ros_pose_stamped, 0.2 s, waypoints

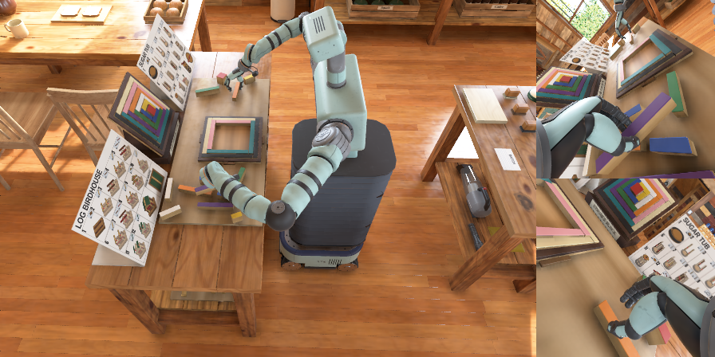R 460 -364 874, -1 -1 -100, 99 15 -1, 34, tips 13 16 105, 18 62 105, 4 62 105. L 490 223 895, -1 2 -100, -41 91 2, 14, tips 13 -26 104, 17 -53 105, 3 -53 105. Base. Camera 256 1052 2048, 2 -60 -80, -100 -3 -1
right_pose: {position: {x: 0.4601, y: -0.3638, z: 0.8738}, orientation: {x: 0.651, y: 0.759, z: -0.008, w: 0.001}}
right_gripper: {position: 0.0339}
right_thumb: {thumb_x: 0.0131, thumb_y: 0.0159, thumb_z: 0.1047}
right_index: {index_x: 0.0177, index_y: 0.0625, index_z: 0.1051}
right_middle: {middle_x: 0.0037, middle_y: 0.0623, middle_z: 0.1052}
left_pose: {position: {x: 0.4904, y: 0.2226, z: 0.8946}, orientation: {x: 0.208, y: -0.978, z: -0.008, w: 0.002}}
left_gripper: {position: 0.0144}
left_thumb: {thumb_x: 0.0130, thumb_y: -0.0260, thumb_z: 0.1043}
left_index: {index_x: 0.0174, index_y: -0.0528, index_z: 0.1053}
left_middle: {middle_x: 0.0035, middle_y: -0.0532, middle_z: 0.1052}
base: {forward: 0.0000, left: 0.0000, turn_left: 0.000}

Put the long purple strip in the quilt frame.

right_pose: {position: {x: 0.4615, y: -0.3920, z: 0.8597}, orientation: {x: 0.725, y: 0.689, z: -0.001, w: 0.001}}
right_thumb: {thumb_x: 0.0132, thumb_y: 0.0153, thumb_z: 0.1047}
right_middle: {middle_x: 0.0037, middle_y: 0.0617, middle_z: 0.1052}
left_pose: {position: {x: 0.4717, y: 0.1626, z: 0.8945}, orientation: {x: 0.312, y: -0.950, z: -0.006, w: 0.001}}
left_gripper: {position: 0.0005}
left_thumb: {thumb_x: 0.0149, thumb_y: -0.0436, thumb_z: 0.0985}
left_index: {index_x: 0.0169, index_y: -0.0408, index_z: 0.1013}
left_middle: {middle_x: 0.0036, middle_y: -0.0469, middle_z: 0.1026}
base: {forward: 0.0002, left: 0.0001, turn_left: 0.000}
